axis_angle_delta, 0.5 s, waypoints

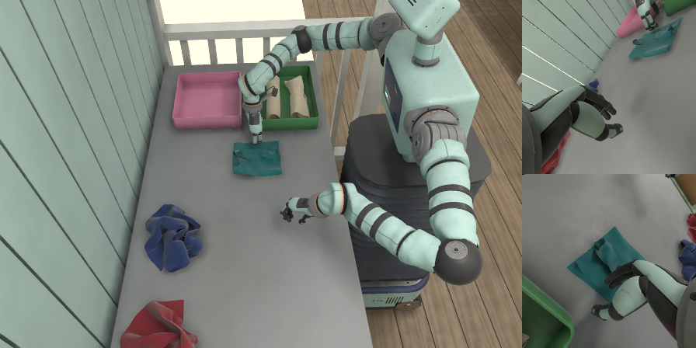R 492 -131 44, 0 -39 -92, -1 92 -39, 42, tips 12 12 104, 18 66 105, 3 67 106. L 389 272 103, 8 -4 -100, -90 42 -9, 18, tips 13 -24 104, 18 -54 105, 4 -55 105. Base. Camera 482 920 1067, 0 -65 -76, -100 2 -2

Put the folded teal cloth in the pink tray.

right position: 0.3 5.1 1.6; rotation: 1.00 -0.01 0.00 9.9; gripper: 4.5; thumb: 0.0 -0.2 0.0; index: 0.0 0.2 0.0; middle: 0.0 0.2 0.0
left position: 0.0 0.0 0.0; gripper: 1.8; thumb: 0.0 0.0 0.0; index: 0.0 0.0 0.0; middle: 0.0 0.0 0.0
base: 0.0 0.0 0.0
